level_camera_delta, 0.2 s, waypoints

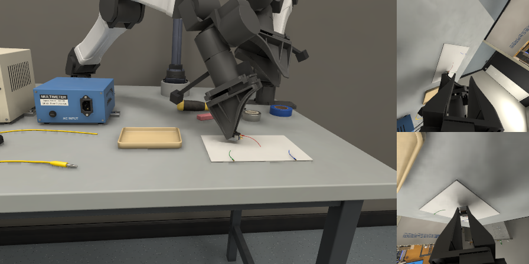R 71 192 550, 46 85 -26, 41 6 91, 16. L 185 88 627, -3 67 -74, 33 -70 -64, 31. Camera 214, 2 33 94, 100 -5 0

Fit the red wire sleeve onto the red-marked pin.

R499505500500500501496 L502499500500499501500
